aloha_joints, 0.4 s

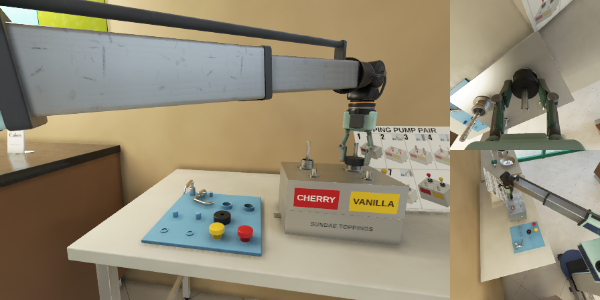R joints -43 95 273 270 0 -95 165, 783 680 964, 0 0 -100, 85 -53 0, 48. Torso joints 612. Base. Camera 507 38 1100, -16 97 -19, 99 16 1
[-0.748, 1.660, 0.273, 0.270, 0.002, -1.660, 2.882, 0.50, 0.612, 0.000, 0.000, 0.000]

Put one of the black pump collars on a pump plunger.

[-0.748, 1.660, 0.273, 0.271, 0.001, -1.660, 2.883, 0.60, 0.612, 0.000, 0.000, 0.000]
